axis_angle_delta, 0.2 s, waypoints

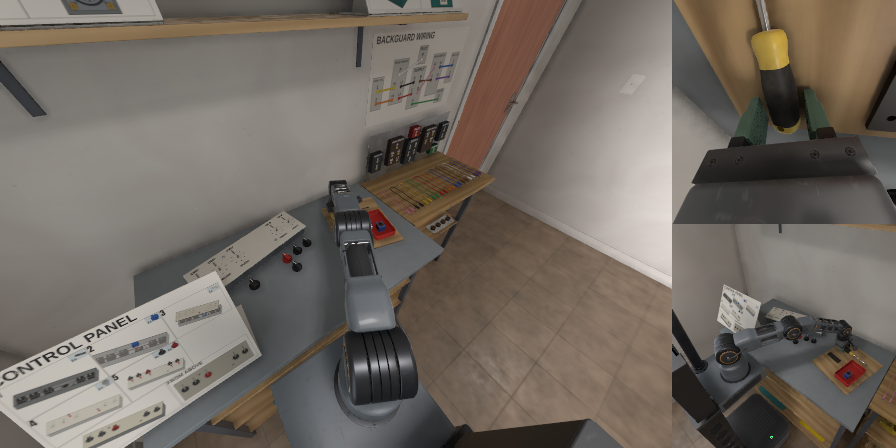R 669 -309 29, 22 -11 -97, -95 18 -24, 46. Base. Camera 8 122 750, 59 -39 -71, -54 -84 0

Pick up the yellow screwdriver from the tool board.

position: 0.0 0.0 -0.1; gripper: 0.7
base: 0.0 0.0 0.0
